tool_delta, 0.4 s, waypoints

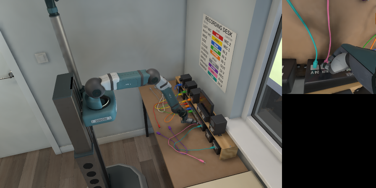R 320 1175 1149, 93 35 -10, -26 84 48, 0, tips 25 39 123, 16 57 126, 7 45 63. Base. Camera 1219, -5 60 80, 100 9 0

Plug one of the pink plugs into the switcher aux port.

R499500501501518526500t494525489i505471486m500500500 B501500499
